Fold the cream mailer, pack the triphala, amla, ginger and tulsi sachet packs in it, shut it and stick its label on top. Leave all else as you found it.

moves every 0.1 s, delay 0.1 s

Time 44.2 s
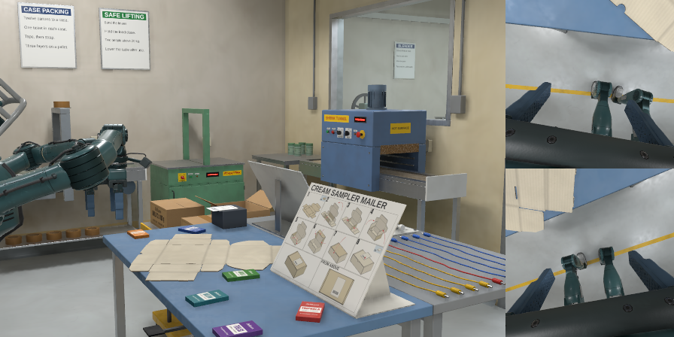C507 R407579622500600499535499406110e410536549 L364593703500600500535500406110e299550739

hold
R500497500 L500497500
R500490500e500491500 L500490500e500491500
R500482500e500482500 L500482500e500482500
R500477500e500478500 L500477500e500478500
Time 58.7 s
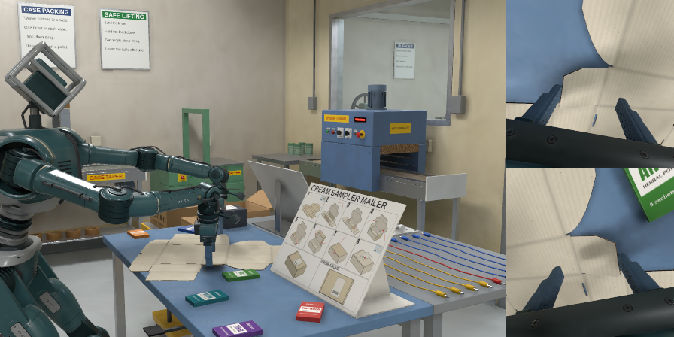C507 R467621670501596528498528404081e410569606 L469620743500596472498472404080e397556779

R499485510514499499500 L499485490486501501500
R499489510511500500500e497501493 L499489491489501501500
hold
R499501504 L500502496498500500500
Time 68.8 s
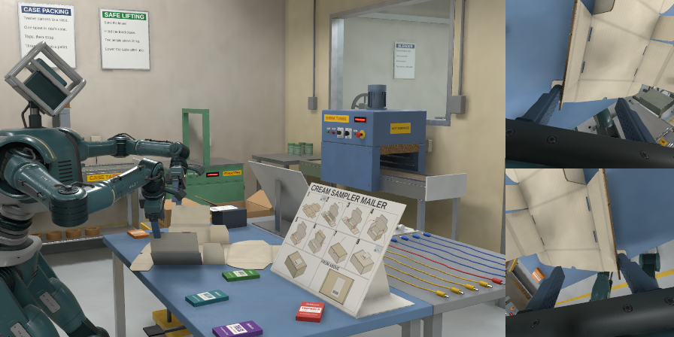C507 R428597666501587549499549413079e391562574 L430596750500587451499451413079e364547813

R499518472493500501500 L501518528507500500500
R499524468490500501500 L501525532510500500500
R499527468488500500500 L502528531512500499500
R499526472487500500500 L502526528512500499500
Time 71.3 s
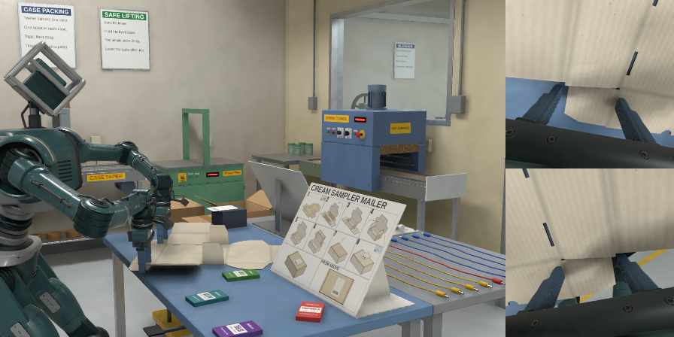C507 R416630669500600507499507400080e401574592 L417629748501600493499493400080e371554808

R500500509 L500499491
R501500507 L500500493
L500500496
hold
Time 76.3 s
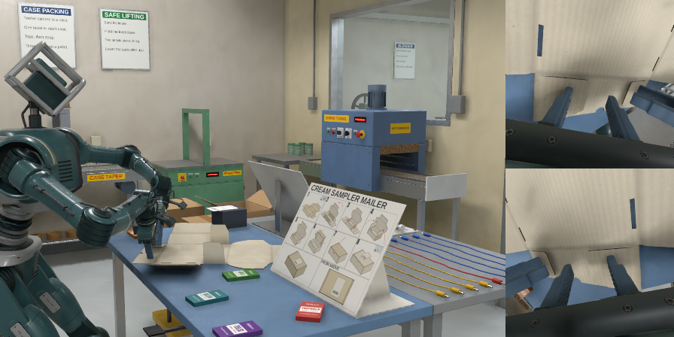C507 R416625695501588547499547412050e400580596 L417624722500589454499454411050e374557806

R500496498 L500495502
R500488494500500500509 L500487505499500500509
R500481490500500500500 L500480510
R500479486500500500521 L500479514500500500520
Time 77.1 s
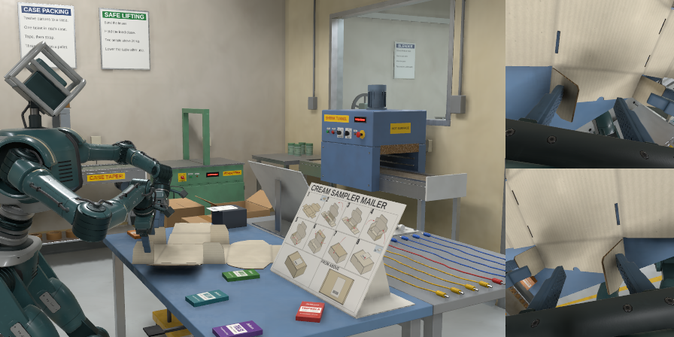C507 R416614687501589545499545411075e400573590 L417613730500589455499455411075e368551810

R499471477480500501500e519468511 L501472523521500499500
R499473478481500501500 L501474522519500499500
R500483486487500501500 L501484513512500500500
L501494504
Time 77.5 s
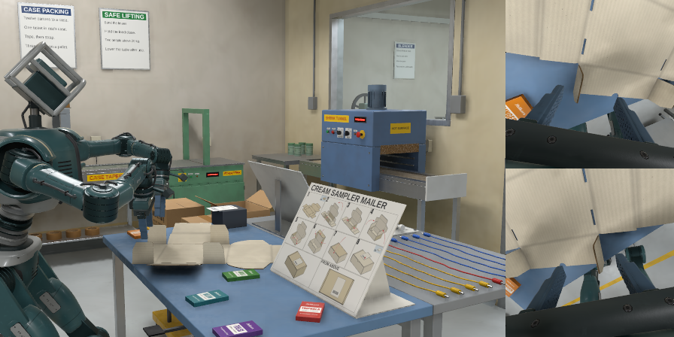C507 R416602677501598520499520402075e407562594 L417601739501598481499481402075e371544809

R500500500499500500500 Le502495498
L500500500
hold
R500500500500498500504 L501501498500503499503
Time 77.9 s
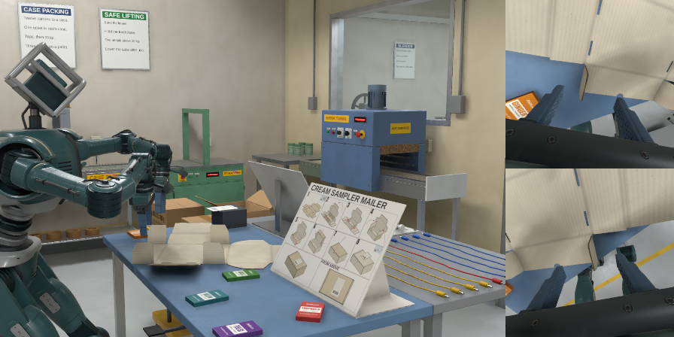C507 R416602677500598517499517402075e407562595 L417601740500599483499483402075e371543808

R499501501499486499500 L506501489498514496500
R499502501497473498504 L512501480497525493503
R499502501497467497500 L516502477496530491500
R499502501497467497505 L517502476496532491503
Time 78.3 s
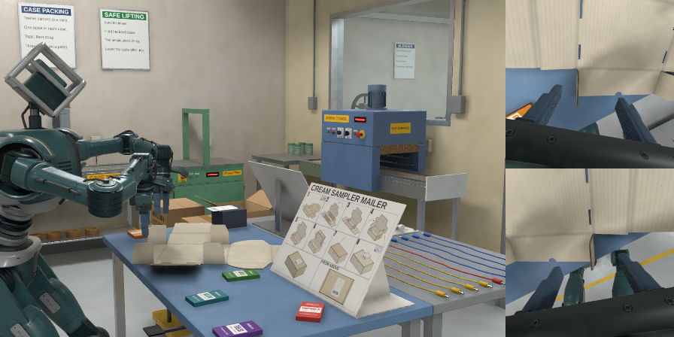C507 R415602677498599515526515405083e408561596 L421601734503598480472481406080e376544805

R499502502497467498500 L516501476496532491500
R499501502497467498504 L516501476496532491500e516504486
R499501501497467497500 L516502476496532491500e516502485
R498502501496467497504 L516502475496532490505
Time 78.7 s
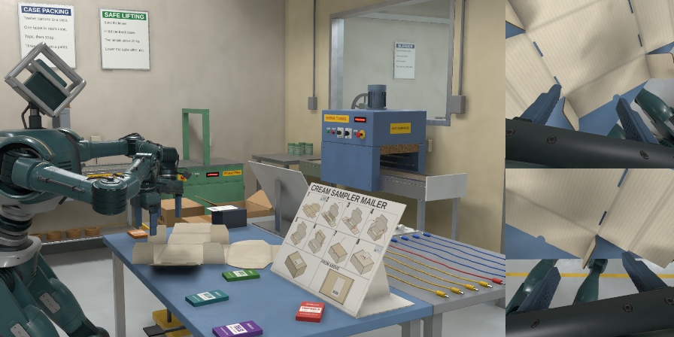C507 R415603678496600509570509429092e410560600 L428602724504596472428483432083e383546799

R498502501496467497500 L516502475496532490500
R499502502497467497504 L516503475496532491500
R499504501497467498500 L516509473496531491500
R499508501497469498500e503496506 L516517472496529491500
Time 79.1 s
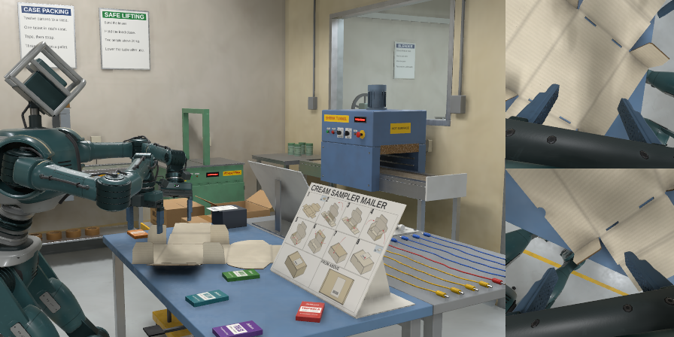C507 R414604679498600503596502472100e411559603 L436604713502594466403493475088e391550790

R500522501498479498500 L512528475497520494500e513515478
R500537500499490499500 L508536479498510497503e510516480
R499543500 L506540482499504498500
R499539500 L504539485
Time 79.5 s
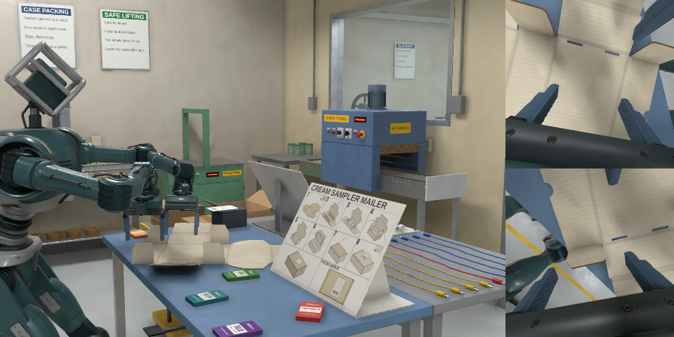C507 R414616679500600500600500499100e410563604 L441617702499593462400500501091e396558781

R500523500 L502530491
L501521496
L500516499
L500513500
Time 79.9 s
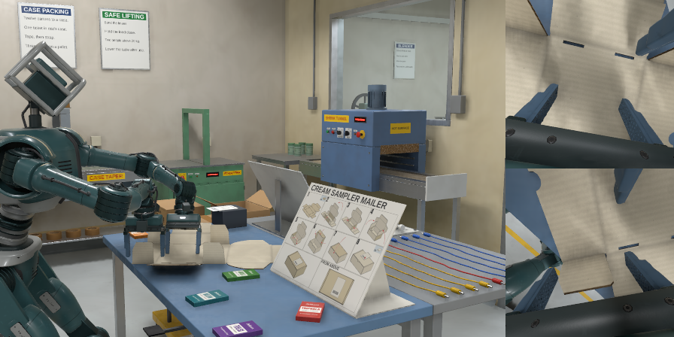C507 R414624679500600500600500499100e410566604 L442629699500592462400500502090e397563777

L500513500
R501501500
hold
hold
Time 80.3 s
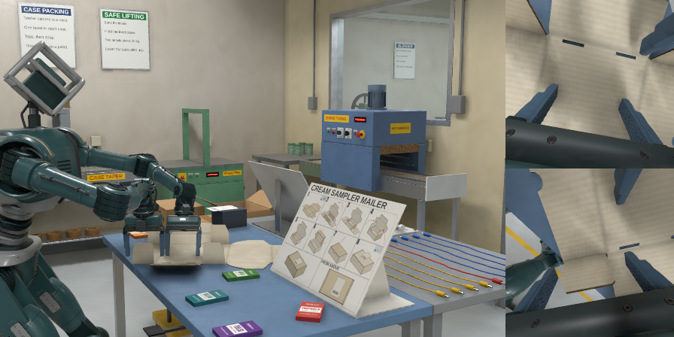C507 R413624679500600500600500499100e410566604 L442629699500592462400500502091e397564777

hold
hold
R502500500
R503500500
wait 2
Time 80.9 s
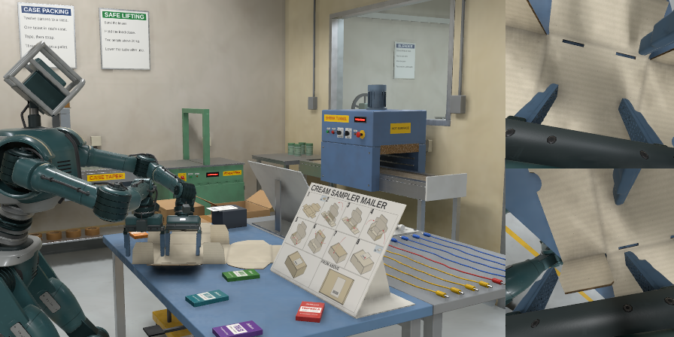C507 R414624679500600500600500498100e410566604 L442629699500592462400500502091e397564777

hold
R507501499
R511500499
R510498500
R508496500
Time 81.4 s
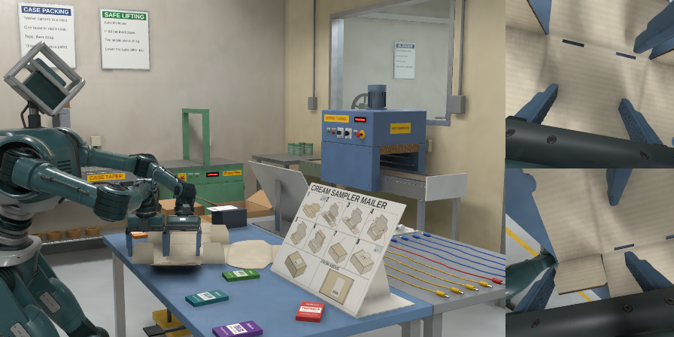C507 R416623679500600500600500499100e410566604 L442629699500592462400500502091e397564777

R509494499 L499513500
R512491499
R514490499
R516489499
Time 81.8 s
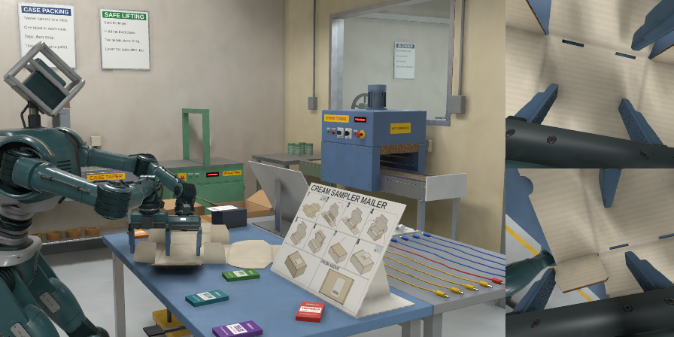C507 R419620679499600500600501499101e410564604 L442629699500592461400500501090e397564777

R518489499
R520490499500500498495
R522492499500500497500
R522494498500501495491
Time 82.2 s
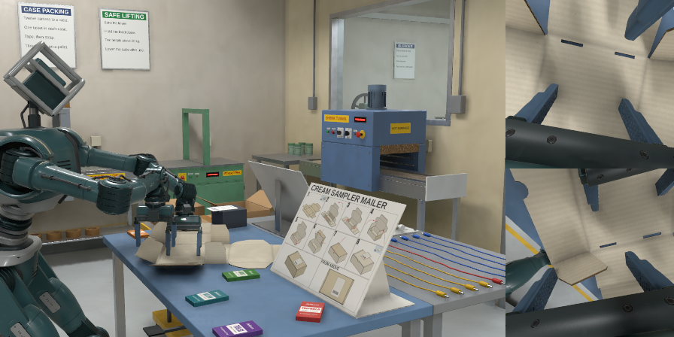C507 R424614679499600500600501499098e412561605 L443629698500592461400500501090e397564777

R521497498499501494500
R521500498499501495496
R520503498500500496500
R519506498500500497496
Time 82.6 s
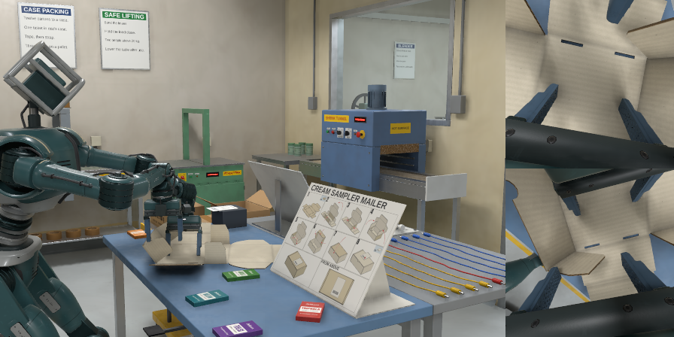C507 R431611679503600500600497499090e412559606 L443629698500592461400500501090e397564777

R517509498500500499500
R514510499
R510510499499500500500
R508510499499500501500
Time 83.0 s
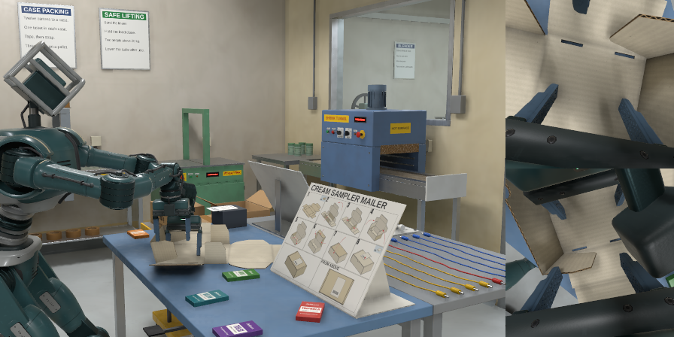C507 R437612679502600501600498499086e413559608 L443629698500592461400500501090e397564777

hold
hold
hold
L496494504501501500492
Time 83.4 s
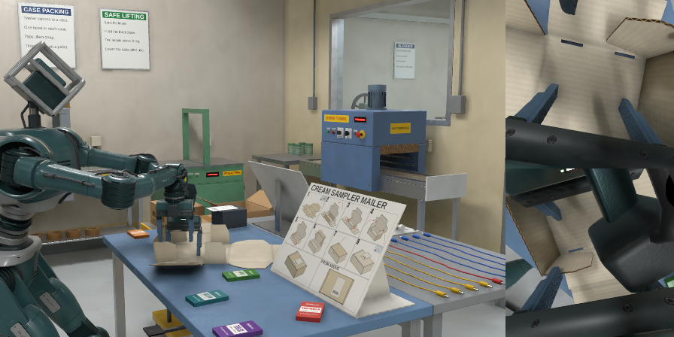C507 R439612679500600500600500499086e413559609 L443629698500592461400500501090e397564777

L496475508501501500484e499482511
L499457509
R500507499 L496454510500500500480
L486461508
